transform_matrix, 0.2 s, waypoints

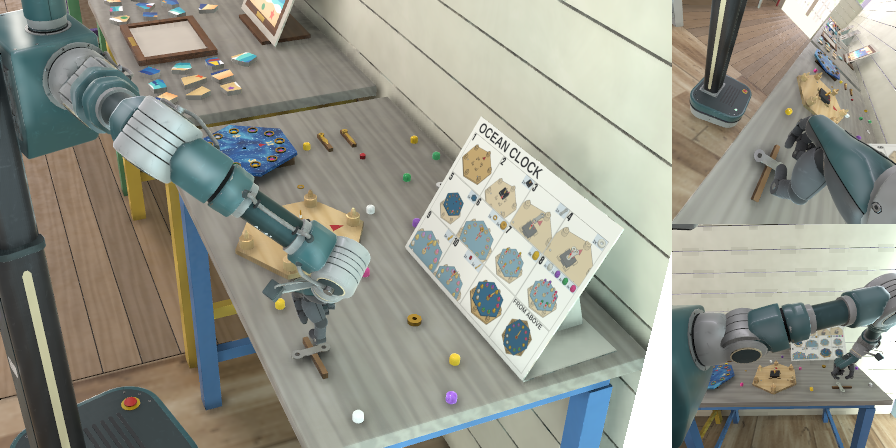R 204 -592 58, 1 -2 -100, 24 97 -2, 15, tips 17 26 106, 17 68 107, 6 43 74, -10 40 66, -21 39 59. Base. Camera -460 -1565 1049, 50 67 -55, 81 -59 0
matrix: -0.971 0.239 0.005 0.204 0.239 0.971 -0.022 -0.592 -0.010 -0.020 -1.000 0.058; gripper: 0.015; thumb: 0.017 0.026 0.106; index: 0.017 0.068 0.107; middle: 0.006 0.043 0.074; ring: -0.010 0.040 0.066; little: -0.021 0.039 0.059
base: 0.000 0.000 0.000

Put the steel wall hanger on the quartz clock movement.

matrix: -0.971 0.239 0.005 0.205 0.239 0.971 -0.022 -0.591 -0.010 -0.020 -1.000 0.052; middle: 0.006 0.044 0.074; little: -0.022 0.039 0.059
